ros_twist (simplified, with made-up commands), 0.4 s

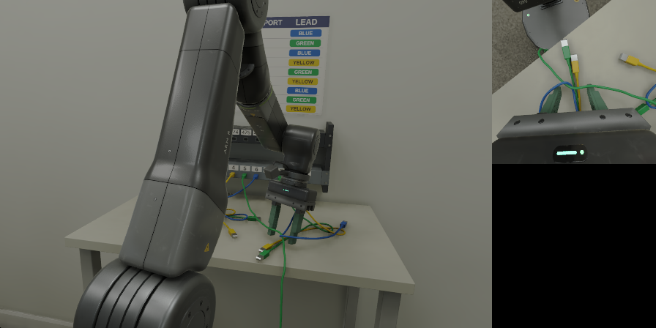R 472 15 826, -24 7 -97, 20 98 2, 50. Base. Camera -145 -244 1144, 84 50 -22, 51 -86 3

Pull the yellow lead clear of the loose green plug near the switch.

twist: {linear: {x: 0.000, y: 0.000, z: 0.000}, angular: {x: 0.00, y: 0.00, z: 0.00}}
gripper: {position: 0.050}
cmd_vel: {linear: {x: 0.000, y: 0.000}, angular: {z: 0.000}}
